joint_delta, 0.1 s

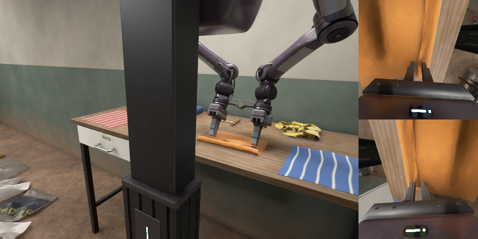R joints 62 16 -109 65 -72 7 50, 347 -105 882, -46 0 -89, 89 0 -46, 14. L joints 64 11 -112 62 -71 10 53, 350 77 881, -46 0 -89, -89 0 46, 18. Torso joints 945. Base. Camera -460 -284 1202, 80 53 -28, 56 -83 0

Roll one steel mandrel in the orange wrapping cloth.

R512522509550506468526500 L513529511558509464525500 B500500500
